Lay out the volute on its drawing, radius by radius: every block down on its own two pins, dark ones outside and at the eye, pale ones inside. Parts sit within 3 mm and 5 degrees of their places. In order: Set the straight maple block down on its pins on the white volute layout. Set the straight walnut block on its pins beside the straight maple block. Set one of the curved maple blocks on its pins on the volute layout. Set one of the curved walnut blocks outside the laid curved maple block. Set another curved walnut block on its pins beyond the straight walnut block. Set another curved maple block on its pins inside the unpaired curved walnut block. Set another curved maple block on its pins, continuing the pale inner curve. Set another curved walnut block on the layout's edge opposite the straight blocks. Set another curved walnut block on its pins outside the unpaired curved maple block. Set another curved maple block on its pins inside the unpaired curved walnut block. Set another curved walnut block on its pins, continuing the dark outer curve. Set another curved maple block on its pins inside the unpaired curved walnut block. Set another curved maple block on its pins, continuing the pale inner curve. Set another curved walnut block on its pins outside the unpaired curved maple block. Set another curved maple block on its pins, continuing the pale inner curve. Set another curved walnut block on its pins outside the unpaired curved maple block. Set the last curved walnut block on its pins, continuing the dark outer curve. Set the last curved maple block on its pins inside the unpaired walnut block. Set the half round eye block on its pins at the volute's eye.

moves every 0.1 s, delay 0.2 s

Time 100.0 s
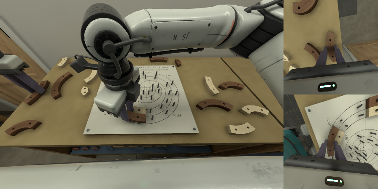C553 R488582289500600500538500592038e561519304 L377588323500600500400500504029e366521249 E498553

L500496500
L500488500
R500496500 L501473500
R500490500 L504463500500503500500
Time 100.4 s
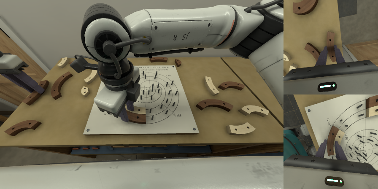C553 R488581289500600500538500592034e561519304 L377587323500600500400500504029e367521248 E498553

R500484500e500487497 L511467499500510500500
R502482501500500500509e503487497 L521477498500518500500
R509487504500503500500 L533488496500529500500
R518495508500507500500 L543496496500538500500e504492506
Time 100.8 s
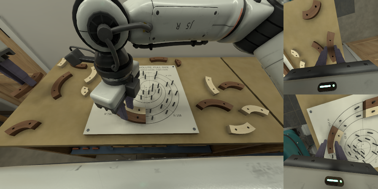C553 R488576289500600501539500592034e561516304 L381573322500600500401500515029e367517249 E498553

R532499514500511500500 L549500495499544500500e505491508
R545500519500516500500 L551500495499546499500e506492511
R555500523500519500500 L552500494500546499500e508492514
R560500526500521500500 L552500494500546499500e510491517
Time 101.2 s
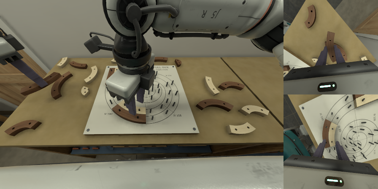C553 R499574293500600501550500586043e570514303 L400571320499600500427500568029e369514252 E498553

R561500526499522500500 L553500494500547499500e512491520
R561500526499522499500 L552500495500547499500e515490523
R561500526500522499500 L551500495500546500500e518490525
R561500527500522499500 L552500494500546500500e520491526
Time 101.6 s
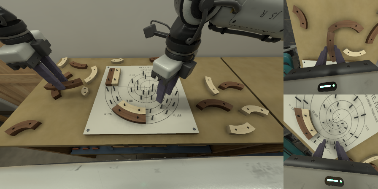C553 R525574304499600500576501566043e596517295 L423572317500600500491500600029e374510259 E498553

R562500527500521499500 L552500494499547499500e523492527
R562500527500521499500 L551500495499546499500e525492527
R561500527500522499500 L547501495500542499500e526495526
R560501527500522499500 L542502496500538499500e524497523
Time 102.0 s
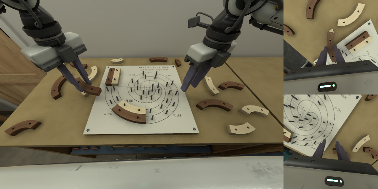C553 R553574316499600500593501537043e615521281 L446572314500600500559501581029e383506271 E498553

R556502525500520499500 L531505497500528499500
R550505522501517499500 L519507498500517500500
R536511516501513499500 L508506499500508500500
R522515510501508499500 L503503500500503499500
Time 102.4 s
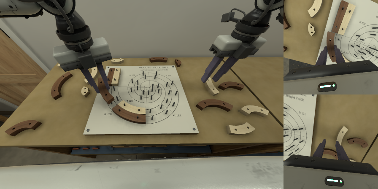C553 R579575327499600499600501506043e624524271 L463573312500600500591500542029e394504281 E498553

R510512505500504499500 L500502500
R503507502
R500503501
hold
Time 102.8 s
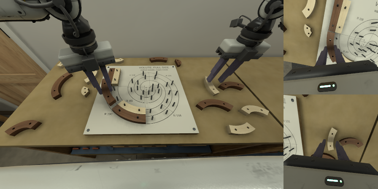C553 R587580330499600499600500495043e626527268 L464575312500600500593500538029e395505282 E498553

hold
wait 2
R499504501 L500501500500500501500
R499509501 L500502501500501502500
R499513501 L500504501
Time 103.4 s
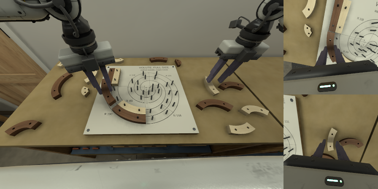C553 R587581330500600500600500495043e626527268 L464575312500600500593500538029e395505282 E498553

R499514500501500500500 L500505500
R500511500 L500506500
R500509500500500500473 L500508500
R500505500 L500512500
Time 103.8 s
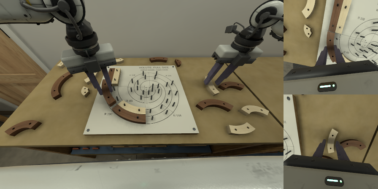C553 R587586331500600500600500495043e627529268 L464577312498600500593502537029e396505283 E498553

R500502500 L500514500
L500511500
R500501500 L500508500500500500510
L500505500500500500506
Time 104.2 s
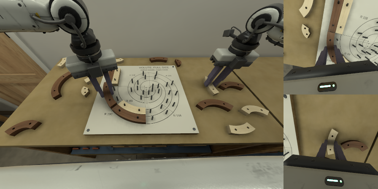C553 R587588331500600500600500495029e627529268 L464581312498600500593502537029e396508284 E498553

hold
L500501500
R500500500
R500495500
